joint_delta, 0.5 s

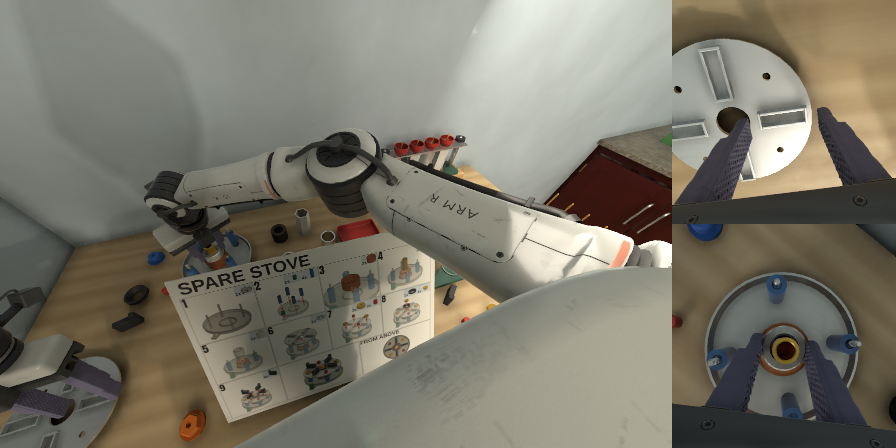R joints 87 -16 -112 44 -89 59 -139, 583 132 879, 30 13 -95, 40 -92 0, 44. L joints 98 71 -120 112 89 -76 35, 347 360 866, -15 2 -99, -11 -99 0, 70. Torso joints 402. Base. Head -24 49. Camera 139 -33 1369, 61 -27 -75, -41 -91 0

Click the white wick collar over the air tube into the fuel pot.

R475485495461502496478491 L486492497487496515496500 T499 B500500500
